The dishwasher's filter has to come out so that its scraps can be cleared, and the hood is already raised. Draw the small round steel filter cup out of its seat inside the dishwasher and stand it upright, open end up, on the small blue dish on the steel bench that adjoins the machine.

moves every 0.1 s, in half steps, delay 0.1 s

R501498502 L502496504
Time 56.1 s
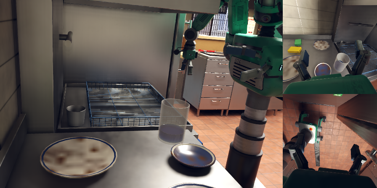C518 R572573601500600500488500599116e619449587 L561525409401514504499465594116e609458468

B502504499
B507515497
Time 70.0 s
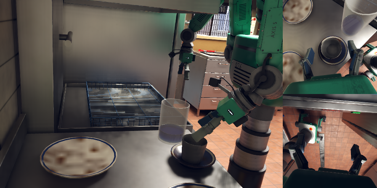C518 R562573569500600500492500600116e608449554 L547572406440576524538500593092e599455428

L521446493498498494500
L511470495
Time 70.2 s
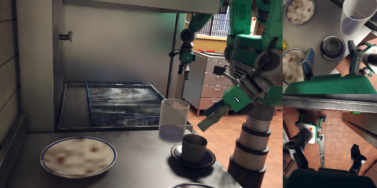C518 R562573569500600500492500600116e608449554 L549564405442578523537500593091e607451432

hold
L501498502
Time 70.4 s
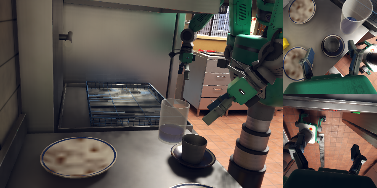C518 R562573569500600500492500600116e608449554 L551561405443579522537500593091e610450435

hold
hold
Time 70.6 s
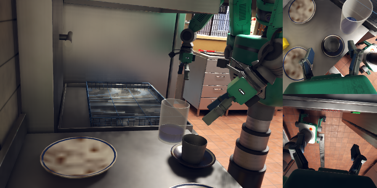C518 R562573569500600500492500600116e608449554 L550561405443579522537500593091e610450435

hold
hold
L500496504
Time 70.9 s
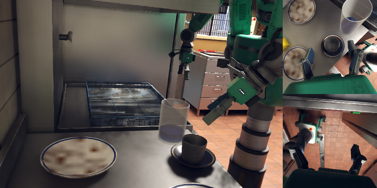C518 R562573569500600500492500600116e608449554 L551561405443579522537500593092e610450435

hold
hold
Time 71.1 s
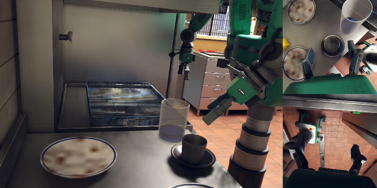C518 R562573569500600500492500600116e608449554 L550561405443579523537500593091e610450435

hold
hold
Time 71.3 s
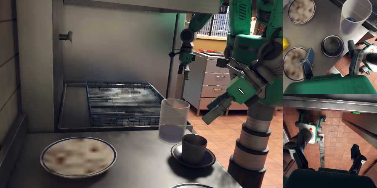C518 R562573569500600500492500600116e608449554 L550561405443579522537500593092e610450435

hold
hold
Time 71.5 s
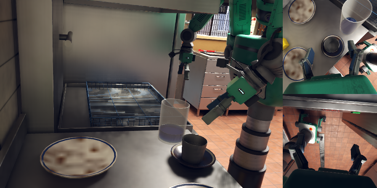C518 R562573569500600500492500600116e608449554 L550561405443579522537500593092e610450435

hold
hold
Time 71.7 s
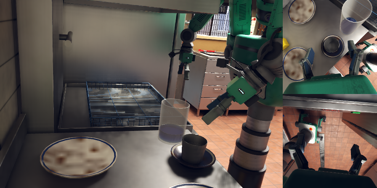C518 R562573569500600500492500600116e608449554 L550561405443579522537500593092e610450435

hold
hold
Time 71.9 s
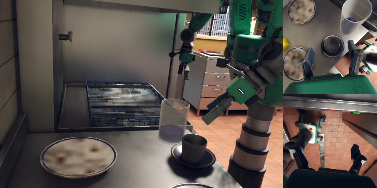C518 R562573569500600500492500600116e608449554 L550561405443579523537500593092e610450435

done
